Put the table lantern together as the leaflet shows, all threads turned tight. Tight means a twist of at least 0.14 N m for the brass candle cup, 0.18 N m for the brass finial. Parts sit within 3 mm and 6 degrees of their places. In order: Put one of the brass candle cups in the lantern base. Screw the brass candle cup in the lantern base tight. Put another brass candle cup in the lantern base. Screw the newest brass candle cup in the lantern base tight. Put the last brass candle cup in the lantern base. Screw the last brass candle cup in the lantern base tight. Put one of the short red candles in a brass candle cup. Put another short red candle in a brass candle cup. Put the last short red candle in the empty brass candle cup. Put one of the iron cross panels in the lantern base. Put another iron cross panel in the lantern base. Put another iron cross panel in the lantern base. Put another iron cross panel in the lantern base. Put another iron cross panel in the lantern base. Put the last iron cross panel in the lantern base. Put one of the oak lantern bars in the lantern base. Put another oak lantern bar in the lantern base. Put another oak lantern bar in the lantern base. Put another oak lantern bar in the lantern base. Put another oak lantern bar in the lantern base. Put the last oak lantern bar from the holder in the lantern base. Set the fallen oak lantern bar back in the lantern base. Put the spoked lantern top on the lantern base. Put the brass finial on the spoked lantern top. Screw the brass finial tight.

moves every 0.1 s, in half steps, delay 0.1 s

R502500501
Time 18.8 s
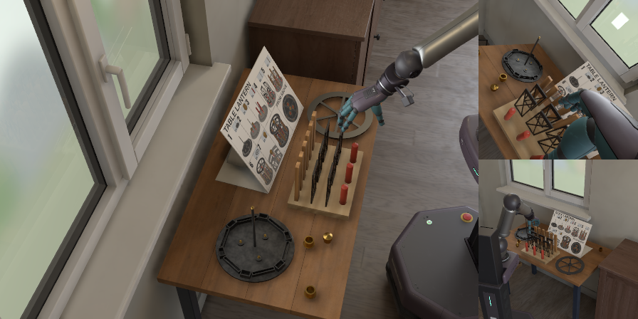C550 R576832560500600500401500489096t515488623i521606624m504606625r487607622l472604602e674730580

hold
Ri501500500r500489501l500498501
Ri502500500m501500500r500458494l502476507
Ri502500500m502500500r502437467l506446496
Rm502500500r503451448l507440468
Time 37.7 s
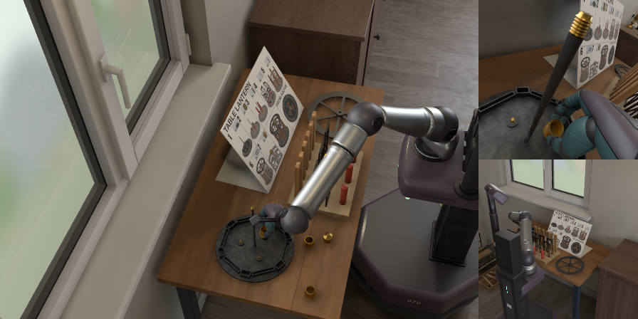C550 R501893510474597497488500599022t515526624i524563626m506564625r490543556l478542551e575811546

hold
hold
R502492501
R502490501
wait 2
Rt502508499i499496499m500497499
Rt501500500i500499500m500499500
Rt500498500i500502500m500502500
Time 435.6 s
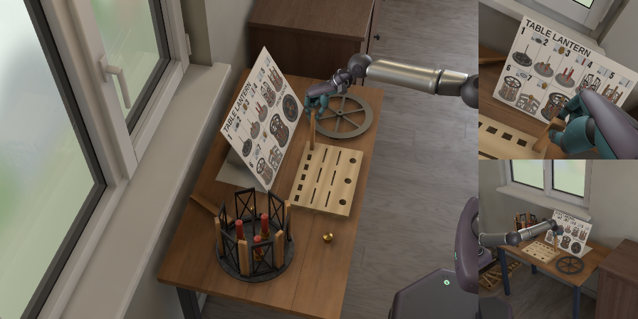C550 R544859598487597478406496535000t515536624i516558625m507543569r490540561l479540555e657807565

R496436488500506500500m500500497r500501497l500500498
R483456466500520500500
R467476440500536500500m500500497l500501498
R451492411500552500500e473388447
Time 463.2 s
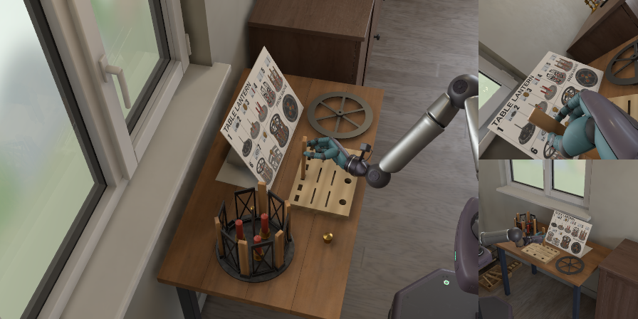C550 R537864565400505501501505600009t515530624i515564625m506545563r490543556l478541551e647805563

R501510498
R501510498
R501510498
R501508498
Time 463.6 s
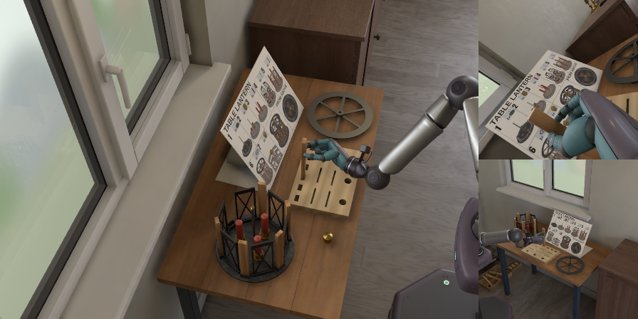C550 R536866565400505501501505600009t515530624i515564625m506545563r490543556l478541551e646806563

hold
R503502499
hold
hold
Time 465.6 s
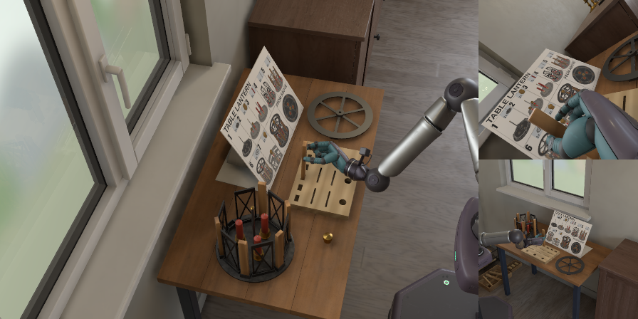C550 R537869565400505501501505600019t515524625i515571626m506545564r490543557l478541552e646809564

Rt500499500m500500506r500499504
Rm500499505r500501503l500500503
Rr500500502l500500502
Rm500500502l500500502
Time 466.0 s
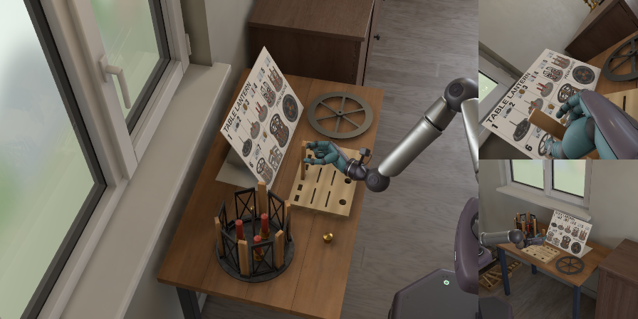C550 R537869565400505501501505600025t515519625i515574626m506544572r490541563l479539557e646809564

hold
Rr500499501
Rr500499501
R501492498r500499501
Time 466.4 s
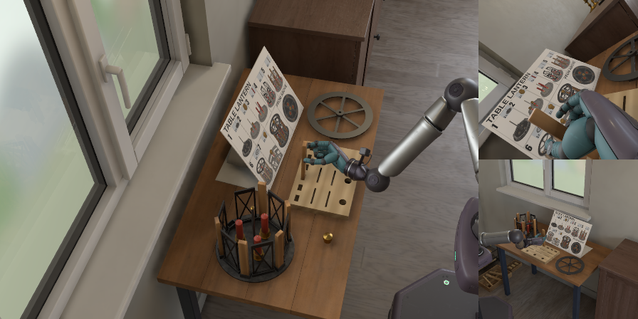C550 R537869565400505501501505600025t515519625i515575626m506543574r490541565l478539559e646809564

R501482498r500500501
R501458498
R500434500500498500500e523452490
R500418500502492494500
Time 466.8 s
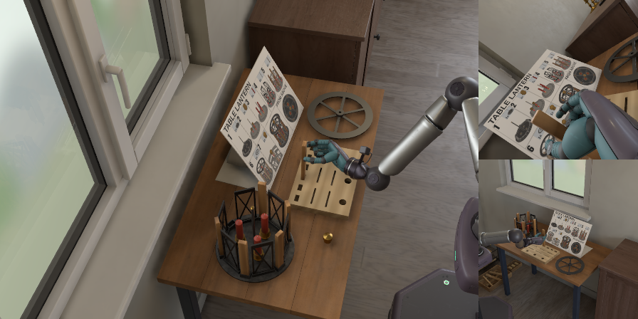C550 R537867565400506501501505600025t515519625i515575626m506544574r490540566l478539559e646807563

R499418502503484486500
R499434504506464466500
R494454504513446449500
R495472509520434437500
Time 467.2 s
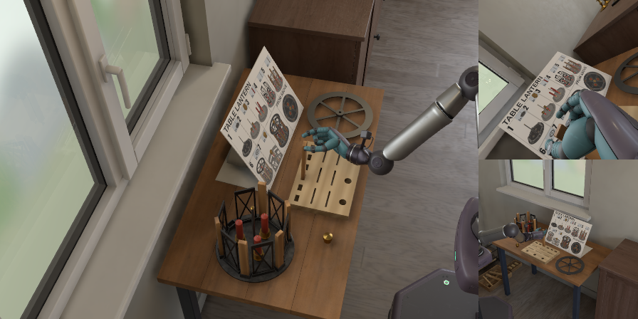C550 R536854565401513492492503600025t515519625i515575626m506544574r490540566l478539559e653791559

R493482508528428432500
R493488508537426431500
R493490508545428433500
R493492506552428441500
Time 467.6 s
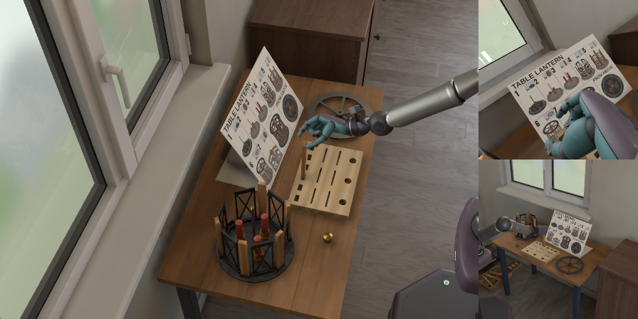C550 R535851565425552460453500588025t515519625i515575626m506544574r490540566l478539559e661779552

R492492503556428448500
R490492498559430456500
R491494495561434463500
R492494493550446474500
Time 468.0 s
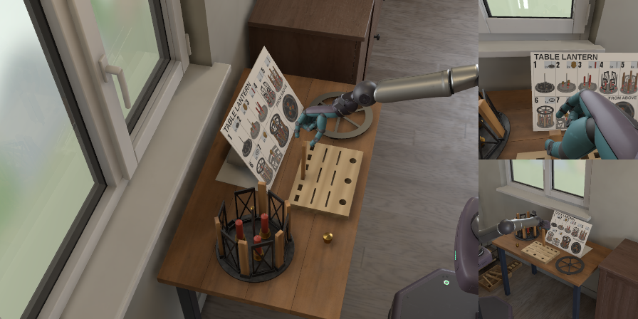C550 R535851566466585459419496559025t515519625i515575626m506544574r490540566l478539559e659785556

R497498492538462484500
R500502496520480493500
R501506496510492497500
R501506498
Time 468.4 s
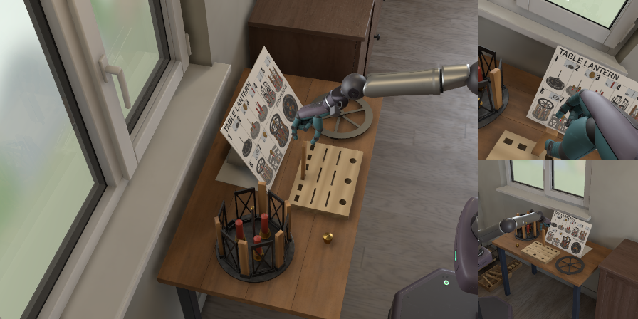C550 R534851566486596476406495534025t515519625i515575626m506544574r490540566l478539559e653785555

hold
hold
hold
hold
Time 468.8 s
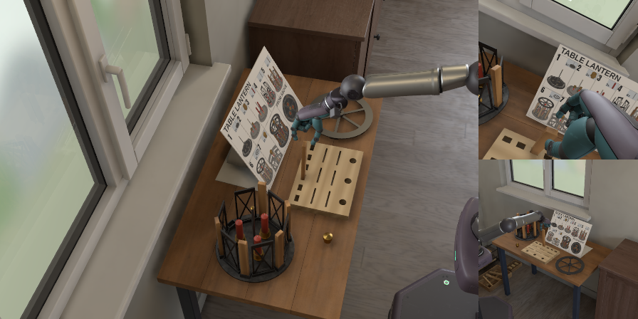C550 R534852566487596477406495534025t515519625i515575626m506544574r490540566l478539559e653785555

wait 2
R501516498t500506500i500494500
R501534498500498500500
R501548498t500505500i500494500
R501548498t500505500i500494500
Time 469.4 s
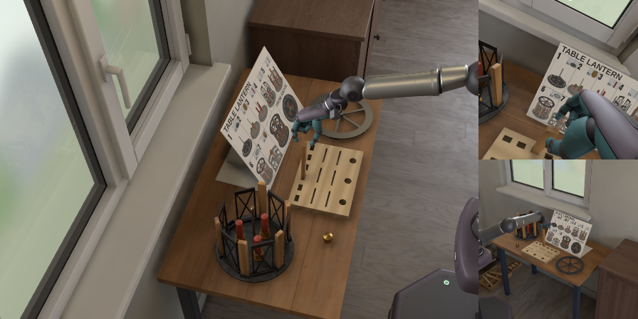C550 R534855566487596477406495533019t515523625i515570626m506544574r490540566l478539559e652786556

R501532498t500504500i500494500
Rt500505500i500493500
Rt500505500i501493500
Rt500505500i501493500
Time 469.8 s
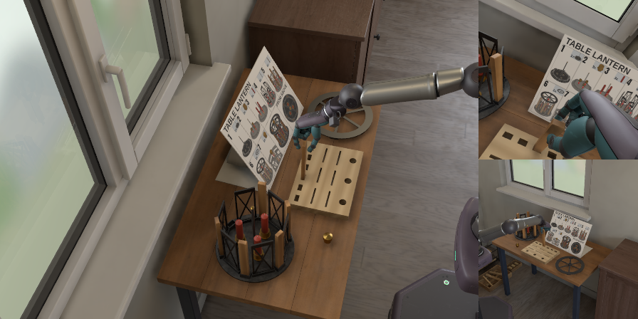C550 R534861566487596477406495533010t515528625i515563626m506544574r490540566l478539559e651789557

Rt500505500i501493500
Rt500505500i501493500
Rt500503499i500496499
Rt500507498i501492497m500500499r500500499l500500499
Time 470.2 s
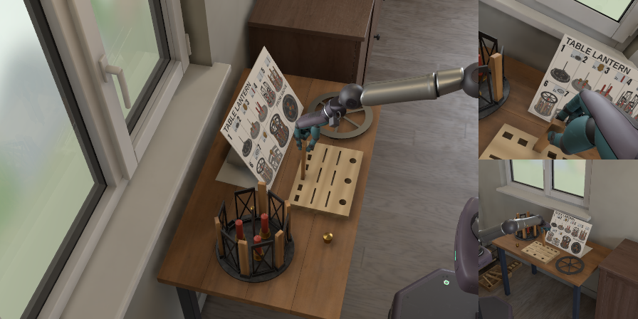C550 R534861566487596477406495533002t515533625i516557627m506544574r490540566l478539559e651789557

Rt501511496i502489495m500500497r500500497l501500497
Rt501513496i502488495
Rt501512496m500500497r500500497l501501497
Rm500500497r500500497
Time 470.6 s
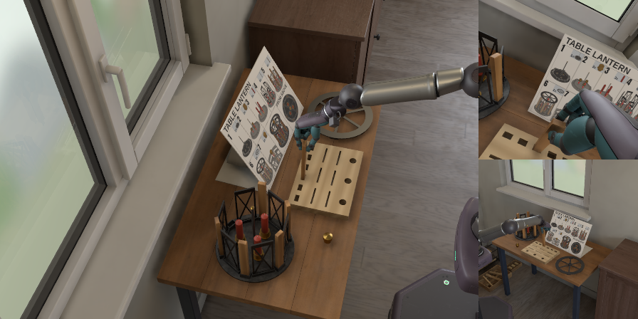C550 R534861566487596477406495533001t515534624i516556626m506544572r490540563l479539557e651789557

R501492496m500500497r500500497l500500498
R501484496m500500497r500500497l500500498
R503460499
R503436499m500500497r500501497l500501498
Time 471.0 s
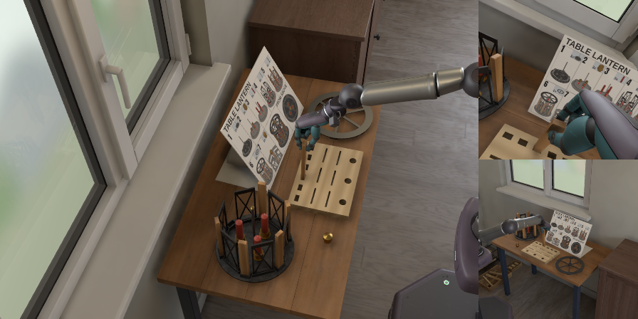C550 R534861565487596477406495533001t515534624i516556626m507544568r490540560l479540554e651788557

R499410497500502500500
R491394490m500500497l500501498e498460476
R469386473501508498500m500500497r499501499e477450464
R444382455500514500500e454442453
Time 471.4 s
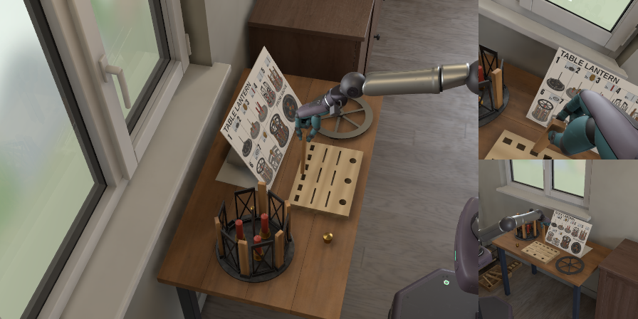C550 R534847565487596477406495534001t515534624i516556626m507544565r491541557l479541552e653782554

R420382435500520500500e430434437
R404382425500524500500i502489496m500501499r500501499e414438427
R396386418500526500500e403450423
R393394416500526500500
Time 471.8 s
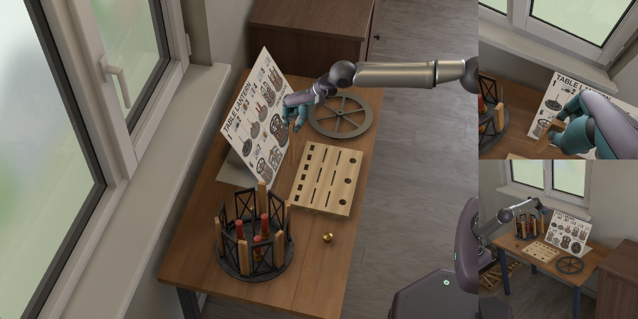C550 R521827556485596478410496543001t515534624i516556626m507544563r490542557l478541551e642772544

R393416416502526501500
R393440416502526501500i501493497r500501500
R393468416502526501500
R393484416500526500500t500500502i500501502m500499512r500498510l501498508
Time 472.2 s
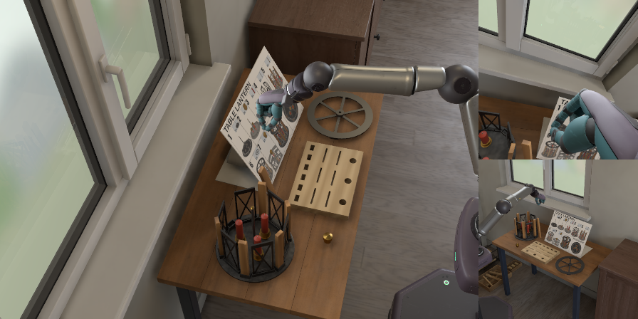C550 R502812542482597481418496557000t515539623i517550624m507545562r490542556l478541551e624767530

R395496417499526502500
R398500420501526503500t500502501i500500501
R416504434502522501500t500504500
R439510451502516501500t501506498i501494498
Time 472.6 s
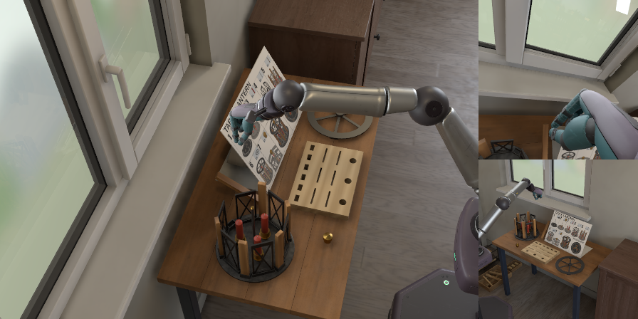C550 R483810528479596484428496569000t515538625i517552626m507544574r490540566l479539559e604773516

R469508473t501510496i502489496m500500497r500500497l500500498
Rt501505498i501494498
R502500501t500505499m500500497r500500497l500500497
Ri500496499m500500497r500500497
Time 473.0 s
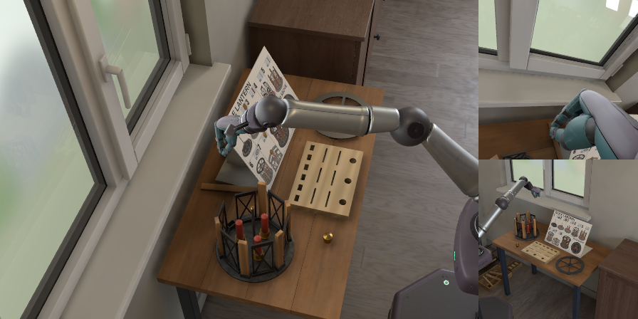C550 R474811521478597486433496574000t515540624i517550625m507544572r490540564l479539558e594779508

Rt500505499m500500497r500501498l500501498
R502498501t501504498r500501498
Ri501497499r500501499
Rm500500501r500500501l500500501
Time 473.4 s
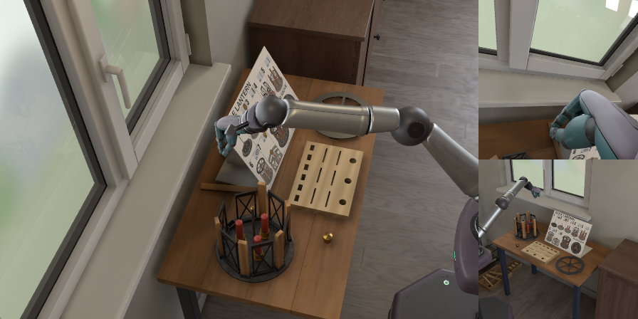C550 R474811522478597486433495574000t515539625i517550625m507544568r490541561l478540555e594779508

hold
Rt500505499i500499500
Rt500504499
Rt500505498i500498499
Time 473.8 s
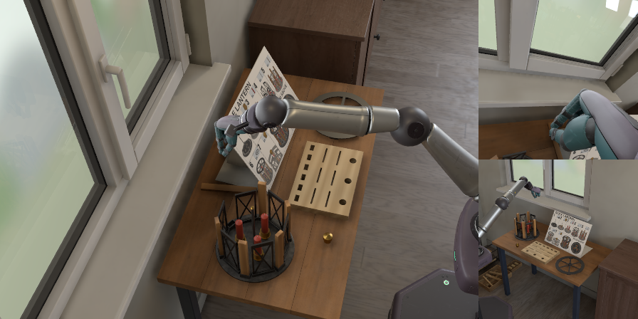C550 R474811522478597486433495574000t515539624i517550625m507544569r490541562l478540556e594779508

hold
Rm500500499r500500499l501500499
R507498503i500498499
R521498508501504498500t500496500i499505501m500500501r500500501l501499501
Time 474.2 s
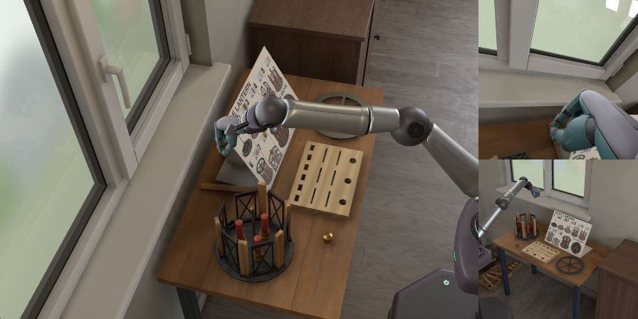C550 R474811522478597486433495574000t515540624i517551625m507544569r490541561l479540556e594779508

R545498517504506495500t500486501i498516502m500499504r500500502l500500502
R584498532505510491500t500481501i498520501m500500505r500501503l500500503
R622496546506512489500i499516499r500500502l500500502
R645496557507514488500r500500502
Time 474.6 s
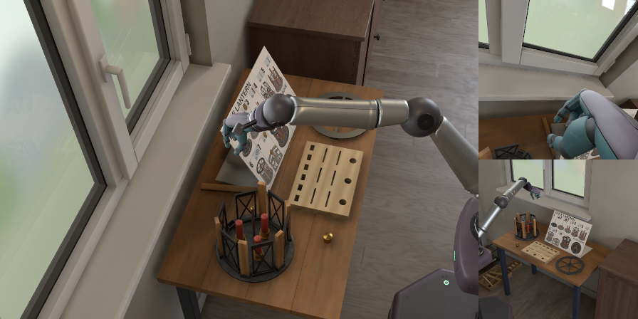C550 R483811525481597489436496576016t515525625i515568627m507544573r490542564l479540558e600774511

R653498558508514486500l500499501e618422517
R653500558506514483500r500499501
R638500553506512485500
R605500540505510487500r500499501
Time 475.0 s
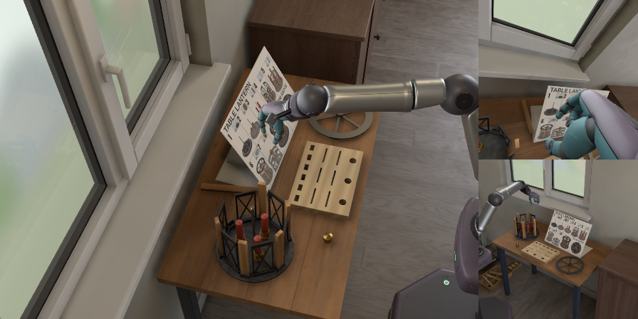C550 R510811536487599495442497582023t514520624i515573625m507544574r490541565l479539559e621759514

R567500526504508491500t501501500
R532500510i500499500
hold
R504498500
